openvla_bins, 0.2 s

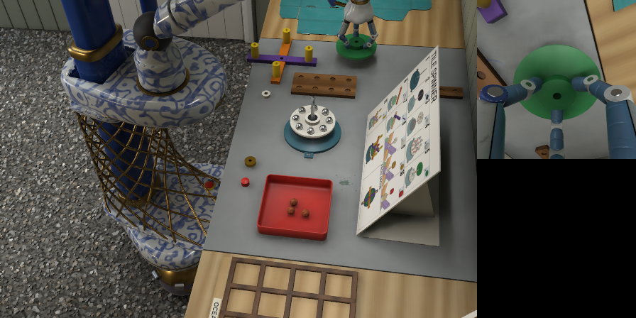R 362 -360 1877, 7 68 73, 91 -35 24, 43, tips 0 -29 146, 26 15 146, -26 16 146. Base. Camera 1228, -7 -67 -73

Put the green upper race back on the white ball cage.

125 104 100 128 128 128 51 128 128 128 128 128 128 128 128 128 128 128 128
